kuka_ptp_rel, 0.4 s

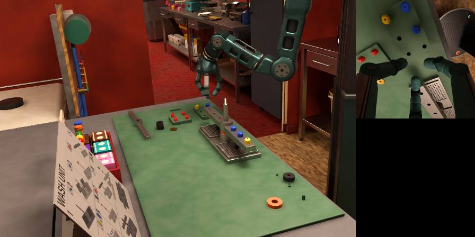R joints 11 2 119 -10 -83 -164, 430 -86 1000, 1 2 -100, -88 48 0, 34, tips 0 -25 152, 22 13 152, -22 13 152. Torso joints 829. Base. Camera 184 1394 1487, 24 -90 -37, -97 -22 -9

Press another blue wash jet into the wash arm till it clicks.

PTP_REL {A1 6.46, A2 0.60, A3 -9.93, A4 -1.53, A5 8.52, A6 2.65}
GRIP(34.1)
